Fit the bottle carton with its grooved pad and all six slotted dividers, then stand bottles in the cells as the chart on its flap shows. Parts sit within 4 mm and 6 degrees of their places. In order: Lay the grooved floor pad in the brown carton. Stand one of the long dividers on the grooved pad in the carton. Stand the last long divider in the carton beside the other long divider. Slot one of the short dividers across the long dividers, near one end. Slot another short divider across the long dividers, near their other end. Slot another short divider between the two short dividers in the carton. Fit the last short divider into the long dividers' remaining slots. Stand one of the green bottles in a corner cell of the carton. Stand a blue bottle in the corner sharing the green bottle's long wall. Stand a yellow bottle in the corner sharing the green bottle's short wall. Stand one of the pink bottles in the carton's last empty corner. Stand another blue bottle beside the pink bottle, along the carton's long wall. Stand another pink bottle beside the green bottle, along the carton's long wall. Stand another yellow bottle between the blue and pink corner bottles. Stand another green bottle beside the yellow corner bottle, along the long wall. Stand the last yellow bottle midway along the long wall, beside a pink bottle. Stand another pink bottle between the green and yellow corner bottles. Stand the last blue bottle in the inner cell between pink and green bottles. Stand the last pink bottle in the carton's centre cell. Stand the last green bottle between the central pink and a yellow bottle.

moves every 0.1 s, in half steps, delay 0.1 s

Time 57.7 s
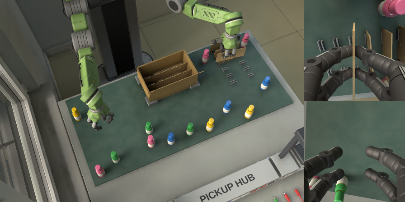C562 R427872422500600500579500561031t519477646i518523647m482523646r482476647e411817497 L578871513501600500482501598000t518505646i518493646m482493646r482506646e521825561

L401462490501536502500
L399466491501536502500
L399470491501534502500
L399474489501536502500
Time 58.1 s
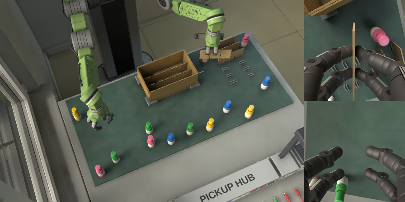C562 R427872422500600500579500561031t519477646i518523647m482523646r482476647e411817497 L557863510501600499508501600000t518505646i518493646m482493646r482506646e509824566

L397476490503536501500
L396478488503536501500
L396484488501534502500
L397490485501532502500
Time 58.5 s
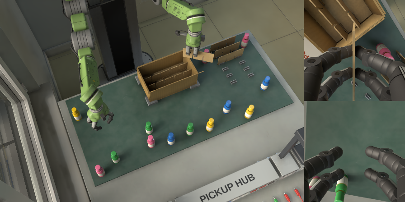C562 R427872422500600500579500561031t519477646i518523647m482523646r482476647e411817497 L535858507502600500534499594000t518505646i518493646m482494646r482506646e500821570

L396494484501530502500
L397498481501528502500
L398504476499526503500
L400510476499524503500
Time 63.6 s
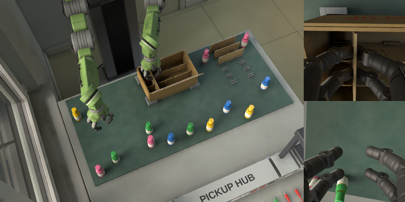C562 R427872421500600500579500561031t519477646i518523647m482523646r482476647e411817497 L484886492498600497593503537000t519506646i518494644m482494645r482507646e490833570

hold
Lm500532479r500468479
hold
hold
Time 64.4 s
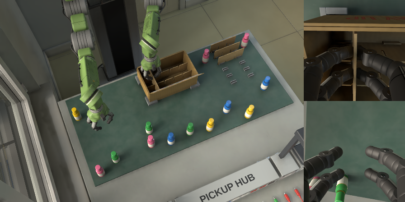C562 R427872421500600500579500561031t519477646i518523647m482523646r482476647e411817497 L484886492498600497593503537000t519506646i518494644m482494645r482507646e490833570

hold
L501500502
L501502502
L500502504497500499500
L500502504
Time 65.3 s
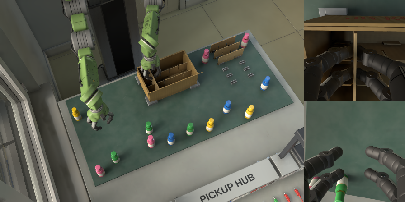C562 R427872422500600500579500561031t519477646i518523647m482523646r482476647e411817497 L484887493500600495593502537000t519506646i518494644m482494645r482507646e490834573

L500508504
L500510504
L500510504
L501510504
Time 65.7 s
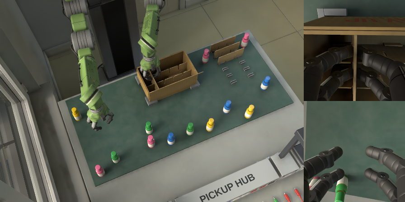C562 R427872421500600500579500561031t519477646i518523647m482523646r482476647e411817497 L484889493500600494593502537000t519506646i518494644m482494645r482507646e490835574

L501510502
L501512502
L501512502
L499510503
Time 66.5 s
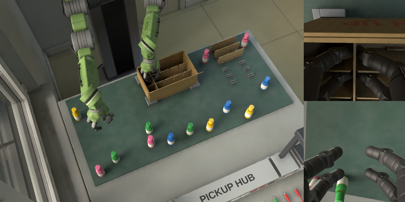C562 R427872421500600500579500561031t519477646i518523647m482523646r482476647e411817497 L484893493500600494593502537000t519506646i518494644m482494645r482507646e490836574

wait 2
Lt500487494i500518492m500519490r500480490
L501498502t500499499i500502499m500502499r500498499
L501496502t500501500i500499500m500499500r500501500
Lt500501500i500499500m500499500r500501500
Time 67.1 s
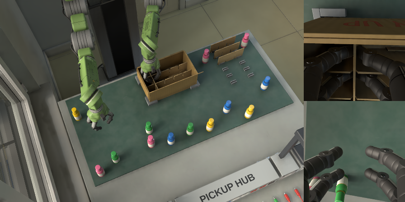C562 R427872421500600500579500561031t519477646i518523647m482523646r482476647e411817497 L484893493500600493593502538000t519507647i518493645m482493646r482507646e491836574

L501496504498500505500t500501500i500498500m500499500r500501500
L501494504496500510500t500502499m500498499r500502499
L504492505494500513500t500506499i500494500m500495499r500505499
L504494505494500513500t500505500i500494501m500495500r500505500
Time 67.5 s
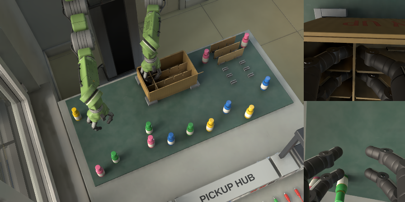C562 R427872421500600500579500561031t519477646i518523647m482523646r482476647e411817497 L484893493496600492592507537003t519510647i518491645m482491646r482510646e491836576

Li500496501
Lr500502501
L500498500m500498501
Lm500499501
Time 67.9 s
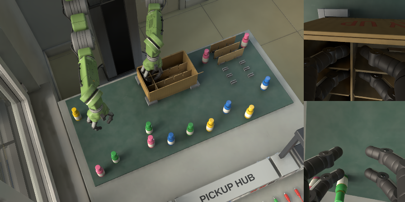C562 R427872422500600500579500561031t519477646i518523647m482523646r482476647e411817497 L484892494491599489592513537013t519514647i518486646m482487646r482514646e491837577

L501496502
L501482504
L501462504
L499432503500498500500
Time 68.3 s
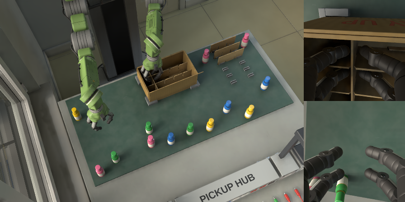C562 R427872421500600500579500561031t519477646i518523647m482523646r482476647e411817497 L484890493491599489592513537013t519514647i518485646m482485647r482515646e491836577

L499412503500494500500
L501414502502488499500
L508430503502484499500
L523448504502478499500
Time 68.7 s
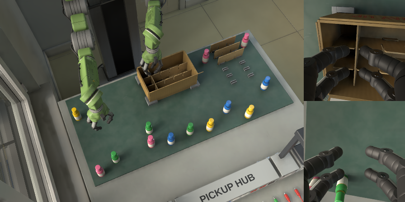C562 R427872422500600500579500561031t519477646i518523647m482523646r482476647e411817497 L485874494491599489590512541013t519514647i518485646m482485647r482515646e491833575

L542466509504472499500
L559478513504468499500
L572486514504464499500
L580494515504464499500
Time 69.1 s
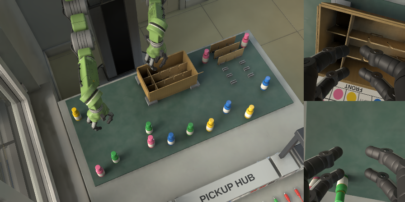C562 R427872421500600500579500561031t519477646i518523647m482523646r482476647e411817497 L493865495494599489580511559013t519514647i518485646m482485647r482515646e492830575

L581500515504464499500
L584504516503462497500
L586508515503464497500
L587510517504464499500e514498492
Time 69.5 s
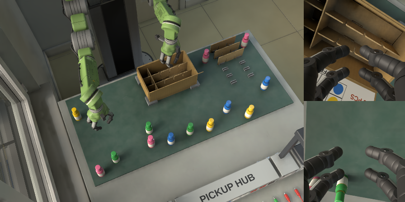C562 R427872421500600500579500561031t519477646i518523647m482523646r482476647e411817497 L511865498498600490560509579013t519514647i518485646m482485647r482515646e494829575

L588514516504464499500e515496490
L589518518504464499500
L591522517504464499500
L594524518504464499500
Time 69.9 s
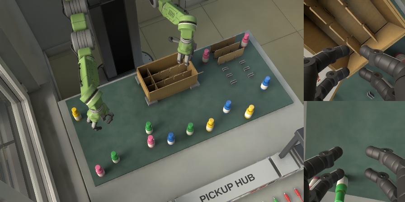C562 R427872421500600500579500561031t519477646i518523647m482523646r482476647e411817497 L530869502500600493537506593013t519514647i518485646m482485647r482515646e498829573

L593528521504464499500
L592528525502462499500
L592526530502462499500
L591524534504464499500
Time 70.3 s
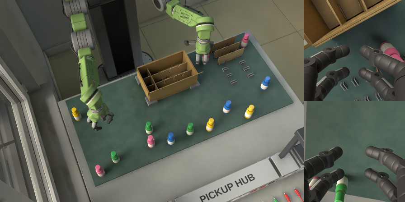C562 R427872421500600500579500561031t519477646i518523647m482523646r482476647e411817497 L551875507501600496509504599013t519514647i518485646m482485647r482515646e504831569

L589524540504464499500
L590522546502464499500
L587520549502466499500
L572518544502470499500
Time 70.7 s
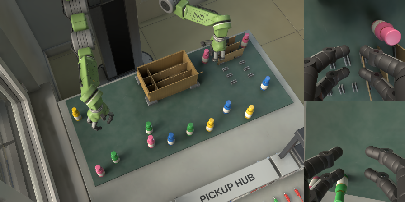C562 R427872421500600500579500561031t519477646i518523647m482523646r482476647e411817497 L571880516501600498481502598013t519514647i518485646m482485647r482515646e513831567

L558514537502476499500
L541510527502484499500
L522506517502490499500
L508502510
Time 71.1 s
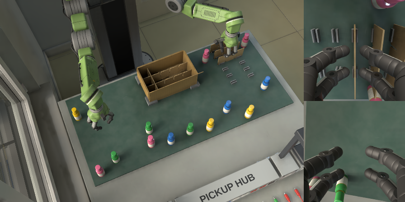C562 R427872422500600500579500561031t519477646i518523647m482523646r482476647e411817497 L585884524500600500464500593013t519514647i518485646m482485647r482515646e520830566

L501498502499498498500
hold
hold
hold
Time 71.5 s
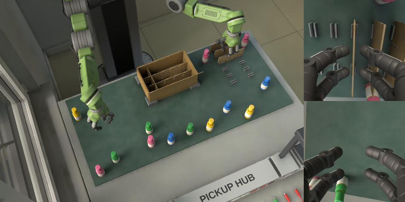C562 R427872422500600500579500561031t519477646i518523647m482523646r482476647e411817497 L586884525501600500461500592013t519514647i518485646m482485647r482515646e521830567

hold
hold
hold
L496496501
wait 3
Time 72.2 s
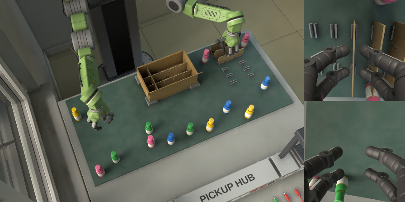C562 R427872422500600500579500561031t519477646i518523647m482523646r482476647e411817497 L586884525501600500461500592013t519514647i518485646m482485647r482515646e521830567

L501512502
L500526500501500502500
L498536501
L498538501
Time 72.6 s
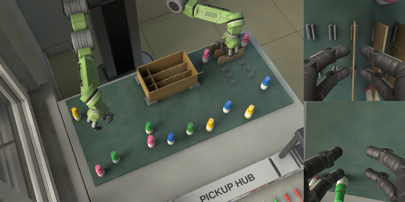C562 R427872422500600500579500561031t519477646i518523647m482523646r482476647e411817497 L586888525500600501461499592013t519514647i518485646m482485647r482515646e521831566

L498532501
L499520503
L497508503
hold
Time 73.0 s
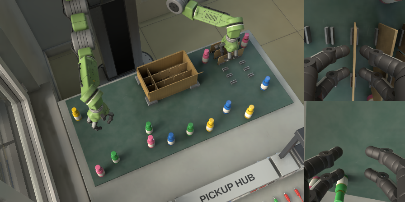C562 R427872422500600500579500561031t519477646i518523647m482523646r482476647e411817497 L586894525500600501461499592013t519514647i518485646m482485647r482515646e521832566

L498498501
hold
Lt500497500i500502501m500503500r500498500
Lt500495500i500504501m500505500r500496500
L499500503t500495500i500504500m500506500r500495500
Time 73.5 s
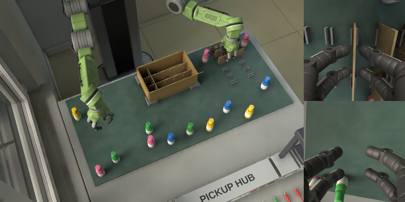C562 R427872422500600500579500561031t519477646i518523647m482523646r482476647e411817497 L586894525500600501461499592011t519513647i518486647m482487647r482514646e521832566

Lt500495500i500506500m500506500r500495500
Lt500495500i500506500m500506500r500495500
Lt500495500i500505500r500495500
Lt500500499i500501499m500501499r500495500
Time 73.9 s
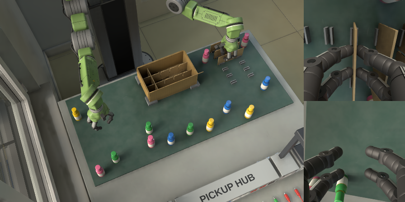C562 R427872422500600500579500561031t519477646i518523647m482523646r482476647e411817497 L586895525500600501461499592000t519508647i518491647m482492648r482509647e521832567

Lt500490495i500514493m500515492r500488494
Lt500482489i500527484m500528483r500476485
Lt500475485i500535477m500536476r500468478
Li500533478
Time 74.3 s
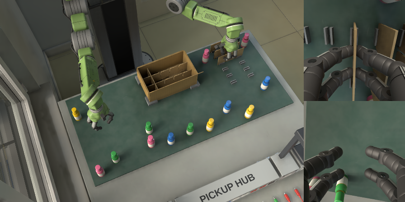C562 R427872422500600500579500561031t519477646i518523647m482523646r482476647e411817497 L586895525500600501461499592000t519506646i518493646m482493646r482506646e521832567

Lt500477486
Lm500534478
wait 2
L498488501
L498474501498502501500
L499452503500504500500
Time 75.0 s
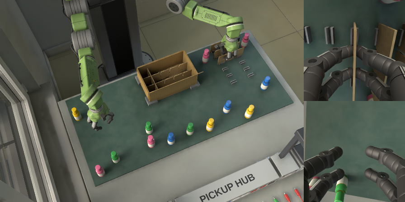C562 R427872422500600500579500561031t519477646i518523647m482523646r482476647e411817497 L586893525500600500461500592000t519506646i518493646m482494646r482506646e521832567

L499432503500508500500
L496422500500514500500
L488422496500522500500
L471432486500528500500
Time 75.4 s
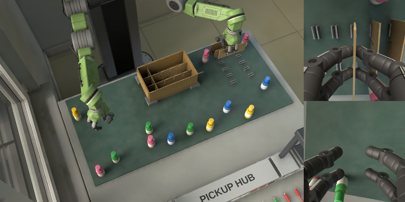C562 R427872422500600500579500561031t519477646i518523647m482523646r482476647e411817497 L585879525500600500469500595000t519506646i518493646m482494646r482506646e521829566

L454448477503532501500
L439460473503536501500
L431470467501536502500
Re501502497 L426474465501536502500e468484500
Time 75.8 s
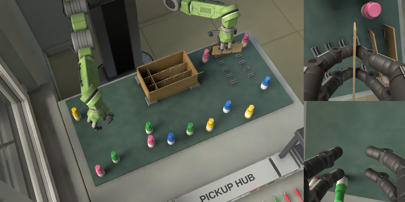C562 R427872422500600500579500561031t519477646i518523647m482523646r482476647e411817497 L575868519500600500494500600000t519506646i518493646m482494646r482506646e517826566

L426476465500536500500
L422478467500536500500
L416478469501536502500
L412478475499536503500
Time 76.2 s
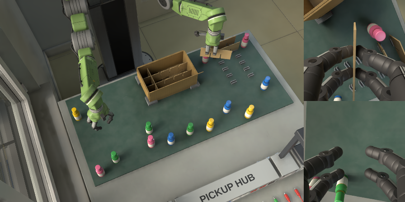C562 R427872422500600500579500561031t519477646i518523647m482523646r482476647e411817497 L558863511501600501522499598000t519506646i518493646m482494646r482506646e509823566

L408478481499534503500
L406480491501534502500
L406484497500536500500
L410488502500536500500
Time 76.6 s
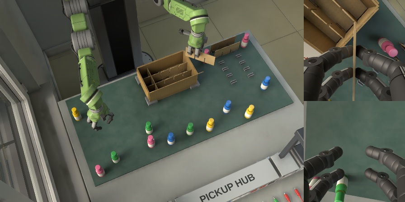C562 R427872421500600500579500561031t519477646i518523647m482523646r482476647e411817497 L538859506501600501547499588000t519506646i518493646m482494646r482506646e502821569

L416492506501534502500
L431504506501528502500
L448514506499524503500
L471518503499516503500
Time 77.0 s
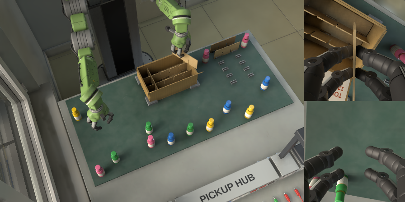C562 R427872422500600500579500561031t519477646i518523647m482523646r482476647e411817497 L521858507501600501567499575000t519506646i518493646m482494646r482506646e496820575

L486518503501508502500
L496510501
hold
hold
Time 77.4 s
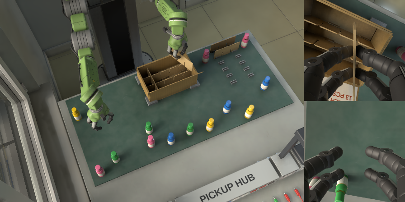C562 R427872421500600500579500561031t519477646i518523647m482523646r482476647e411817497 L518861507500600501571499570000t519506646i518493646m482494646r482506646e495823576

hold
hold
hold
L501500504
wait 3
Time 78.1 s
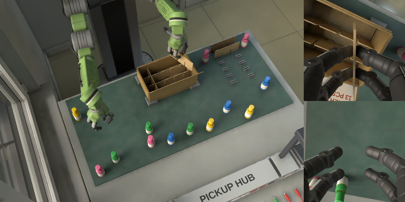C562 R427872421500600500579500561031t519477646i518523647m482523646r482476647e411817497 L518861507500600501571499571000t519506646i518493646m482494646r482506646e495823576

L501512502500502500500
L502526499498504501500e501508502
L503532501498504501500
L501530504500506500500
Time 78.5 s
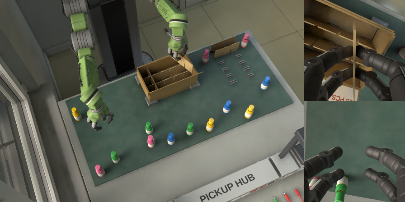C562 R427872421500600500579500561031t519477646i518523647m482523646r482476647e411817497 L518865506500600500572500569000t519506646i518493646m482494646r482506646e494824576

L502524506500518500500
L503518507500530500500
L505514507500536500500t499478487m500533478r500468478
L507514506500536500500
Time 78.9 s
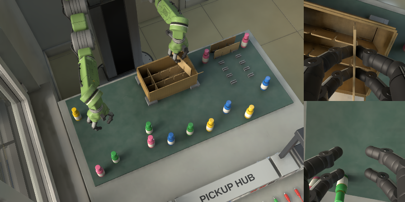C562 R427872421500600500579500561031t519477646i518523647m482523646r482476647e411817497 L519870507500600501582500557000t519506646i518493646m482494646r482506646e494826578

L507514506500532500500
L504516505500524500500
L503522503500512500500
L501530502498504501500
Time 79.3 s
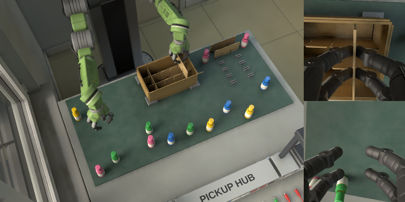C562 R427872422500600500579500561031t519477646i518523647m482523646r482476647e411817497 L520874508500600501592500538000t518506646i518493646m482494646r482506646e494826578

L501536502
L501536502
L499538503
L499540503499500498500
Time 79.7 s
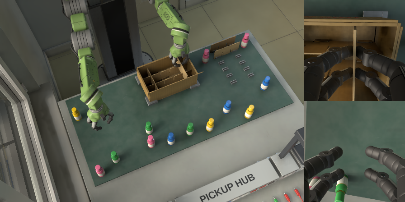C562 R427872421500600500579500561031t519477646i518523647m482523646r482476647e411817497 L520882508499600500593501537000t518506646i518493646m482494646r482506646e494829579

L499538503
L499536503501500497500
L501528502
L501520502
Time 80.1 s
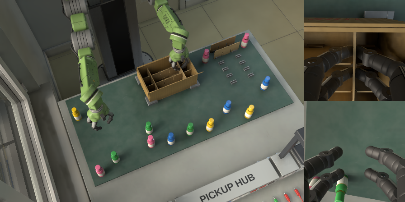C562 R427872421500600500579500561031t519477646i518523647m482523646r482476647e411817497 L520891508501600501593499537000t518506646i518493646m482494646r482506646e493832580

L499510503
L499502503
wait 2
Lt500488494i500518491m500518491r500482491
L501498502t500499500i500501500m500501500r500499500
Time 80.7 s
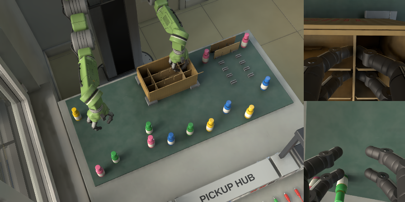C562 R427872422500600500579500561031t519477646i518523647m482523646r482476647e411817497 L520893508501600501593499537000t518506646i518493646m482494646r482506646e493833580

L501496502t500501500i500499500m500499500r500501500
Lt500501500i500499500m500499500r500501500
L498498501502500495500t500502499i500499499m500499499r500501499
L496498501503500490500t500502499i500498499m500498499r500502499
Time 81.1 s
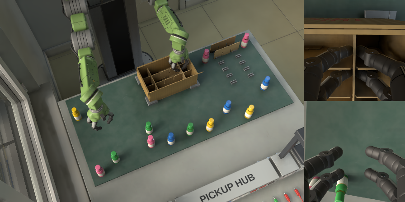C562 R427872421500600500579500561031t519477646i518523647m482523646r482476647e411817497 L520892508501600501593498537001t518508647i518491647m482491647r482509647e493833580

L496498500504500488500t500506500i500494500m500494500r500506500
L496498500504500488500i500495500
L498498501503500492500
hold
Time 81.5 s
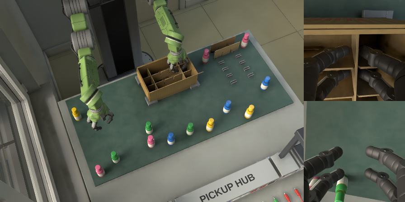C562 R427872421500600500579500561031t519477646i518523647m482523646r482476647e411817497 L520892508510599504592489537012t518514646i518486646m482486647r482514646e493833580

hold
L499482503
L499462503
L501438502500498500500
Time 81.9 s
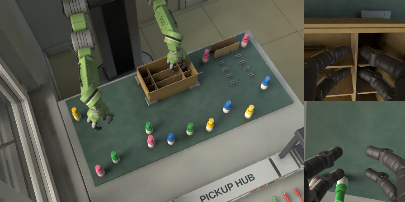C562 R427872421500600500579500561031t519477646i518523647m482523646r482476647e411817497 L520889508510599505592489537013t518515646i518486646m482485647r482515646e493832579

L501422502500494500500
L501428502500492500500
L501448502501488502500
L505470502501484502500
